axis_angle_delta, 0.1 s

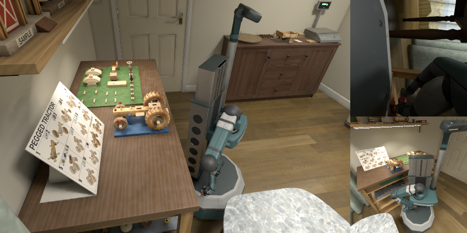R 42 -222 281, -50 -50 -70, 68 -74 4, 2, tips 15 34 124, 16 58 125, 6 44 66. Base. Camera 259 -1095 1560, -38 71 -59, 87 50 4

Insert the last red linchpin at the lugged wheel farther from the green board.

position: 0.0 0.0 1.0; gripper: 0.0; thumb: 0.0 0.5 -0.1; index: 0.1 -0.6 -0.2; middle: 0.0 0.0 0.1
base: 0.0 0.0 0.0
